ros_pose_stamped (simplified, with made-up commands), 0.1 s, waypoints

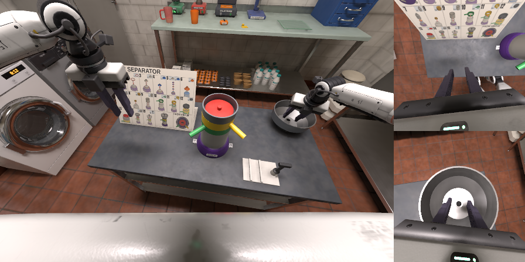R 611 -506 60, 30 -16 -94, -45 -89 1, 48. L 468 256 249, 1 0 -100, -3 -100 0, 35. Base. Camera 143 0 587, 58 0 -81, 0 -100 0
right_pose: {position: {x: 0.6105, y: -0.5056, z: 0.0598}, orientation: {x: 0.959, y: -0.226, z: 0.166, w: 0.042}}
right_gripper: {position: 0.0476}
left_pose: {position: {x: 0.4675, y: 0.2563, z: 0.2488}, orientation: {x: -1.000, y: 0.015, z: -0.005, w: 0.002}}
left_gripper: {position: 0.0355}
base: {forward: 0.0000, left: 0.0000, turn_left: 0.000}

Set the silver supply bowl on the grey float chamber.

right_pose: {position: {x: 0.6109, y: -0.5050, z: 0.0401}, orientation: {x: 0.959, y: -0.226, z: 0.168, w: 0.042}}
left_pose: {position: {x: 0.4677, y: 0.2569, z: 0.2487}, orientation: {x: -1.000, y: 0.015, z: -0.001, w: 0.001}}
base: {forward: 0.0000, left: 0.0000, turn_left: -0.001}
